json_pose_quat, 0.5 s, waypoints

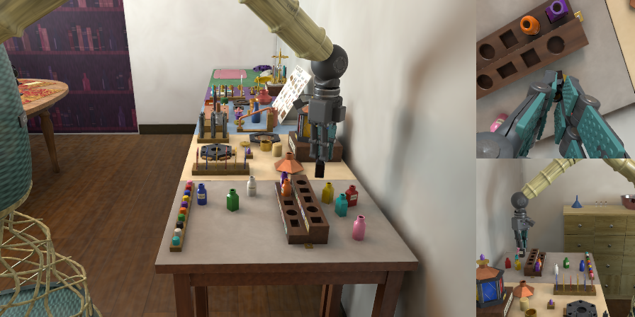R 911 -171 150, 1 -1 -100, 87 49 0, 10. Camera 431 -911 494, 29 87 -39, 95 -32 0
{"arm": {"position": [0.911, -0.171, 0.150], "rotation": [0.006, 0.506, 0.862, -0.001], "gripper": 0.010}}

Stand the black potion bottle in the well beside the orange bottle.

{"arm": {"position": [0.840, -0.187, 0.142], "rotation": [0.000, 0.073, 0.997, 0.000], "gripper": 0.000}}
